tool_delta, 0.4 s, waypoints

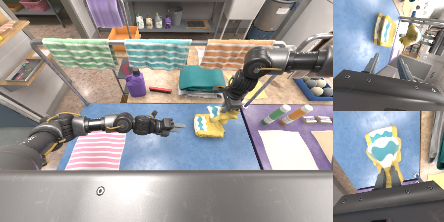R 302 558 358, 0 100 0, 1 0 100, 14. L 72 612 274, 88 45 13, 45 -89 0, 50. Base. Head 0 58. Camera 1626, 0 85 53, 100 0 0

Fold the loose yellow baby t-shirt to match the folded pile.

R500499491500500500497 L534550515495497499500 B500500500 E500500
